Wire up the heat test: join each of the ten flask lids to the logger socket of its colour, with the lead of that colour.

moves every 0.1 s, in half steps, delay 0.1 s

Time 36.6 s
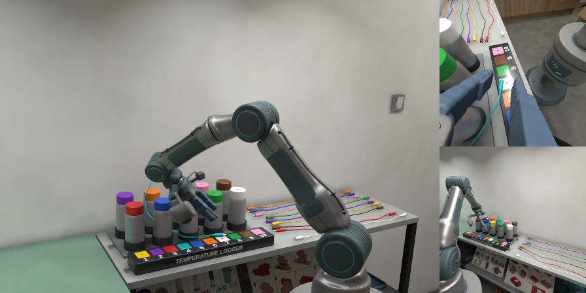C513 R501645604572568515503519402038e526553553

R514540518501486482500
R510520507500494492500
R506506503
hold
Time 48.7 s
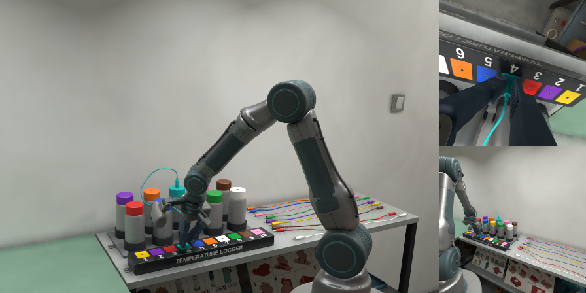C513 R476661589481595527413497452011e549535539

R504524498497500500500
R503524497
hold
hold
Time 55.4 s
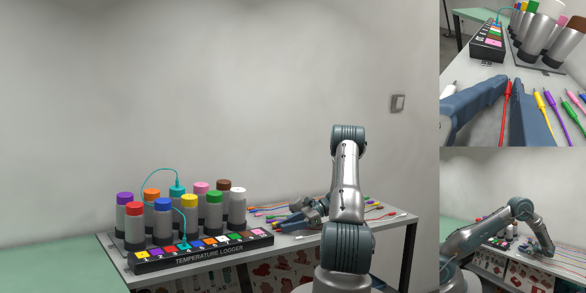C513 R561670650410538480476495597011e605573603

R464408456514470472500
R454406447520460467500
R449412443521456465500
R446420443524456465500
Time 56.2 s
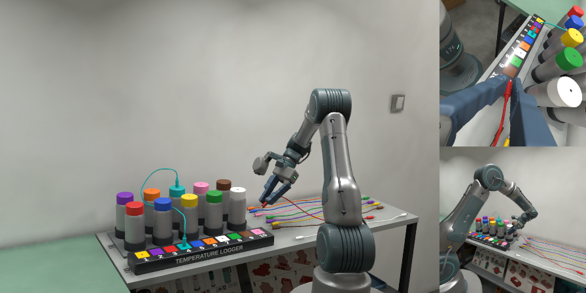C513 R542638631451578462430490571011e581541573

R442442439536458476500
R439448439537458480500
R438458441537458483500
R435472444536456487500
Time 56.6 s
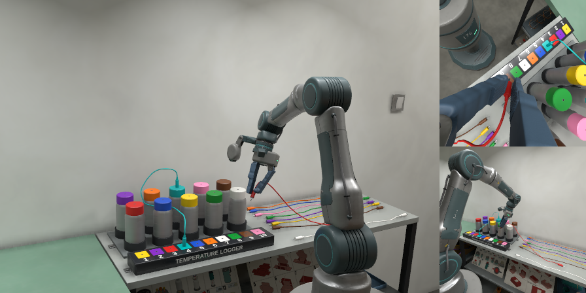C513 R530626619477593473410490543011e574533553

R435484446539456490500
R437500453539456493500
R440514459538456497500
R442532469535454500500
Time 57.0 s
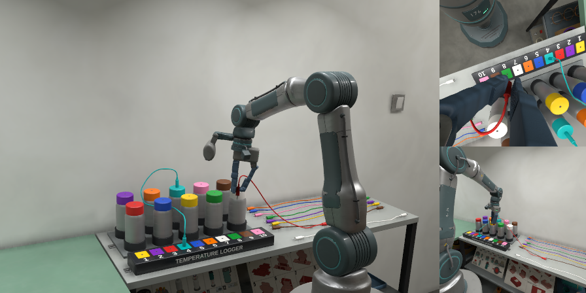C513 R516623608491600495401492510011e573529537

R445546474536454503500
R448564480536454505500
R453576484536454508500
R460588488529460510500
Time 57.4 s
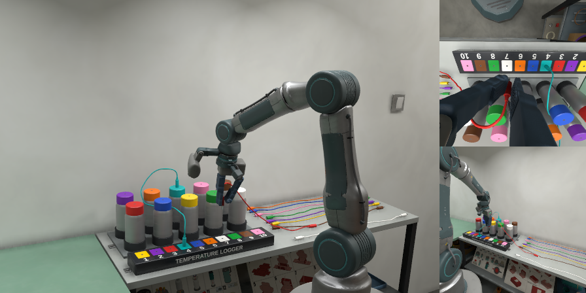C513 R504632603489598518403494475011e573528532

R470590491522470509500
R484576496513482506500
R494558497506492503500
R501530499501498501500
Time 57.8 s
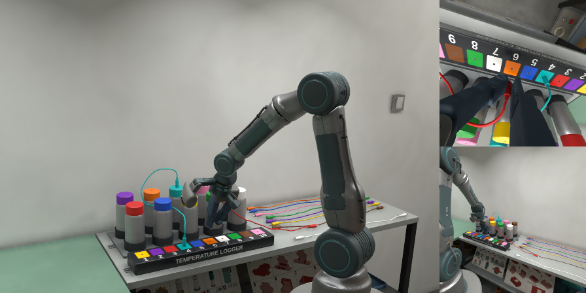C513 R497650601479593530412495452011e567529535

hold
hold
hold
hold
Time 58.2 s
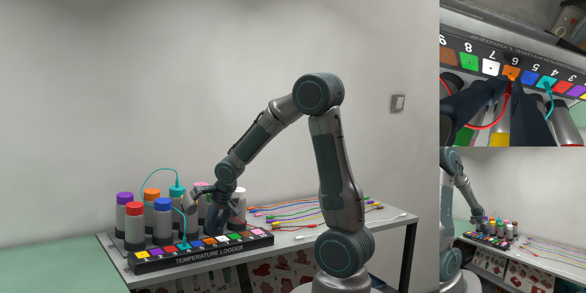C513 R497654601478593531413495451011e565530536

hold
hold
hold
hold
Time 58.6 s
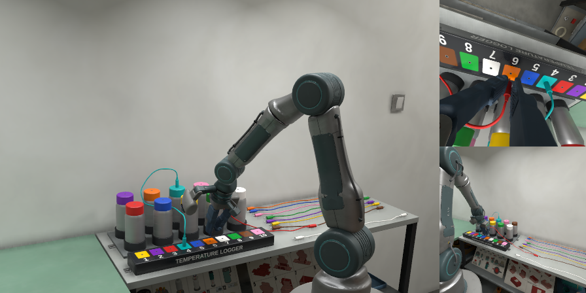C513 R497654601478593531413495451011e565530536

R500510500
R499520499
R499522499
R501514499
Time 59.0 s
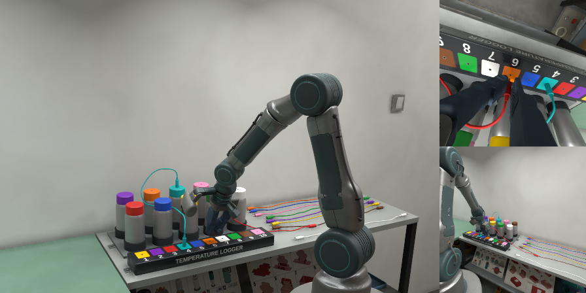C513 R497656601478593530413495451011e564531538

R501510499
R501510499
R501510499
R501510499
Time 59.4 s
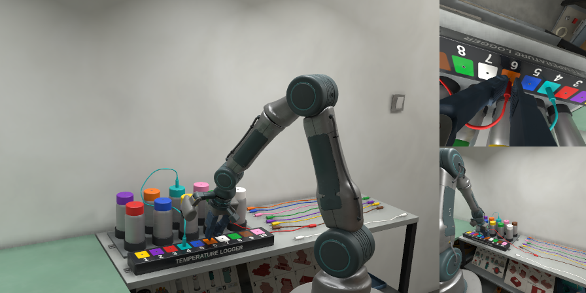C513 R496659601478593531413495452011e562531539

R501508499
R501504499500500500500
hold
hold
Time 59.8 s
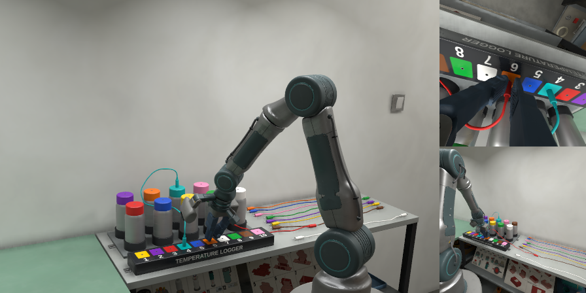C513 R496660601478592531413495451010e561531540

R501502499500500500511
hold
hold
hold
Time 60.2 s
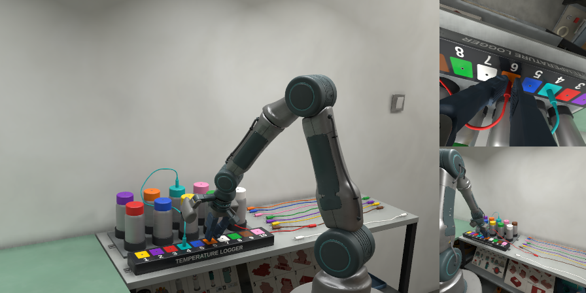C513 R497661601478592532413496451012e561532540

hold
R503494497
R503488494
R508470483499498499500
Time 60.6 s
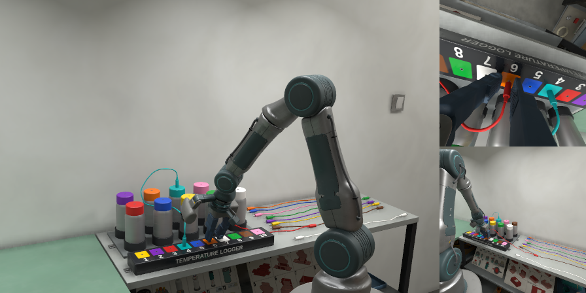C513 R496661601478592531413496451022e561532540

R517450475496496499500
R526422478488492495500
R532402489480486490517
R537394510469476483500
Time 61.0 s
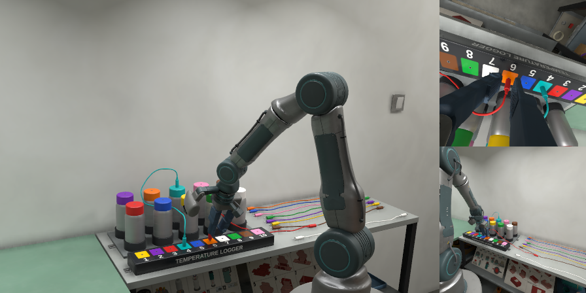C513 R500651597479594528414495449022e569529533

R548402530464468478500
R559422545462462473500
R569442552463460472500
R579462556467460470500
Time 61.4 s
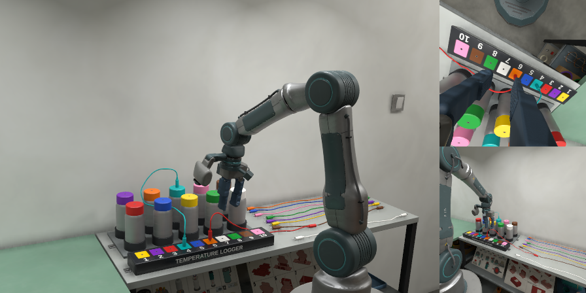C513 R509632602489599502426493433039e572528535

R587478555473458467500
R595492557477456466500
R599502558480456466500
R602510558483456465500
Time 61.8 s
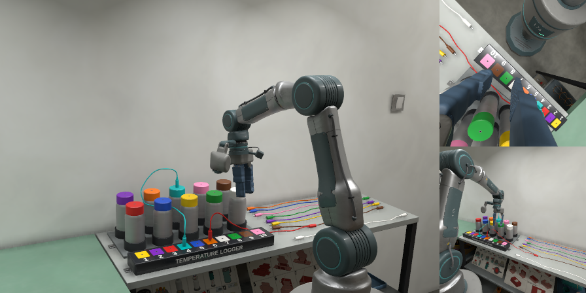C513 R526627613513598482447492416039e566533549

R605516557487456464500
R605520557488454462500
R603524559493454461500
R600528559497454462500
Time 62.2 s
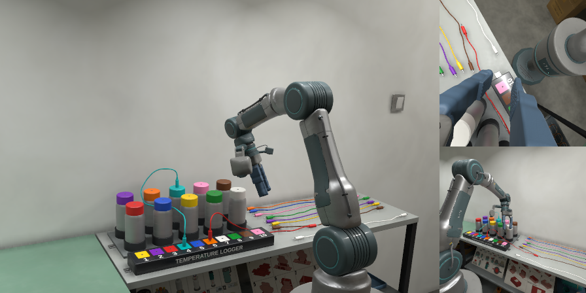C513 R547630625541589480474491404039e563538560

R599532558500454462500
R596536558502454462500
R592540559504454460500
R586544560508454461500
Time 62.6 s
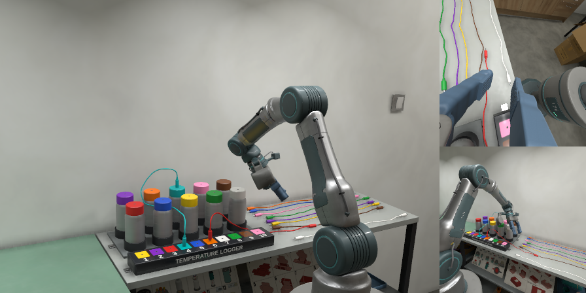C513 R567637637566575496503492400039e561541566

R582548561511456461500
R579556561514456464500
R572566560515458465500
R562572551514464472500
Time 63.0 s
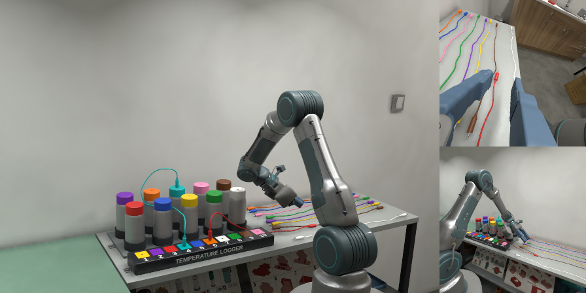C513 R584647649581554522531493405039e560546573

R549572539513472480500
R535562524509482487500
R523550513505490494500
R510528507
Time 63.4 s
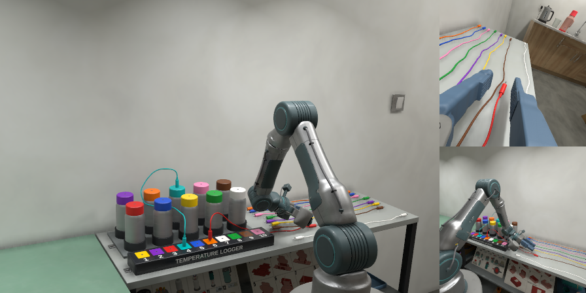C513 R595661658582539542548494412039e559555585

hold
hold
hold
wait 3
R498496496
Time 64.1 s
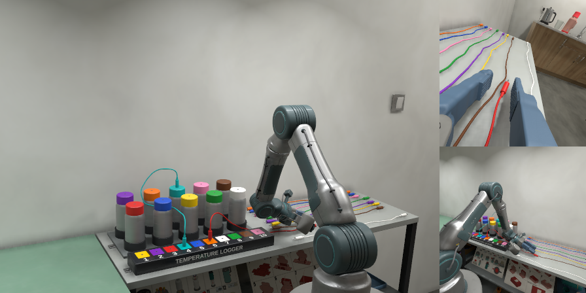C513 R596665659582538544549495413039e559557587

hold
hold
hold
R507510507500502500486
R515522513500506500500
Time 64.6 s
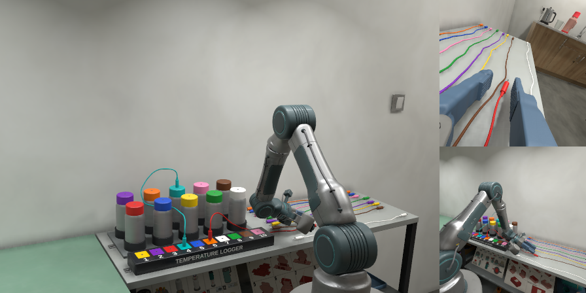C513 R596665659582538544549495413039e559557587

R520524513
R516514509
R506506511
R499502516
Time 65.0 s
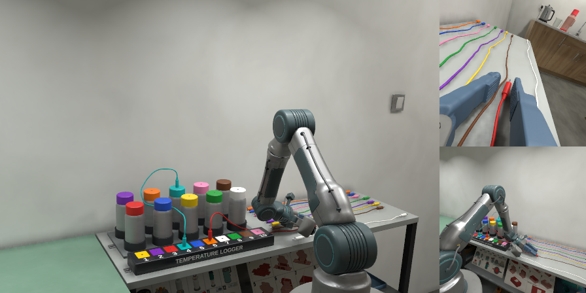C513 R599669661583538541547495412025e560561592

R498506514
R499508510
R499506504
hold
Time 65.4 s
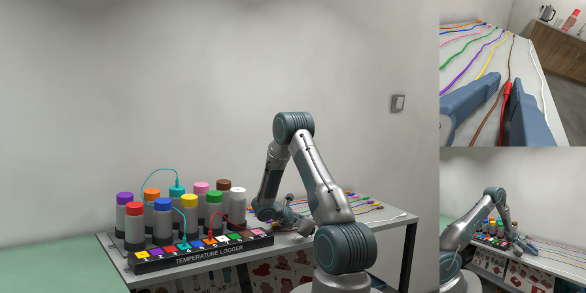C513 R599671665583538542547495412023e560563594

R500504500500500500490
R500504500500500500490
R500504500500500500490
R501504499499500501486
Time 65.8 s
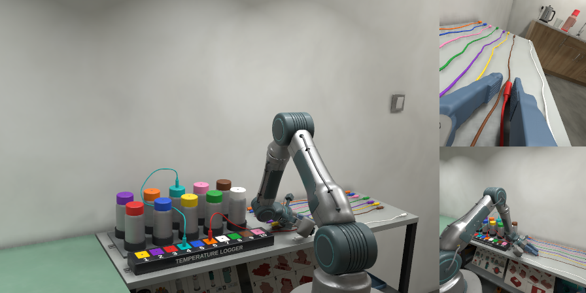C513 R599671665583537542547495412014e560564594

R501504499499500501500
hold
hold
hold
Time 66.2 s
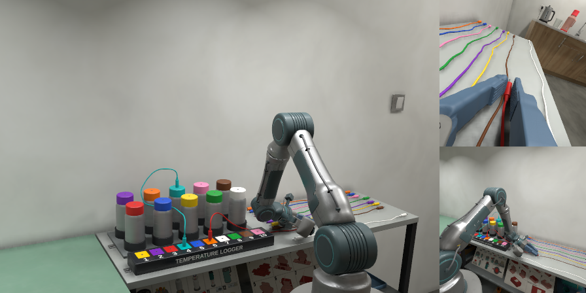C513 R599671665583537541546495412011e560564594

R491482486497502503500
R480458471497504506500
R471426449496506507500
R469412431493510510500
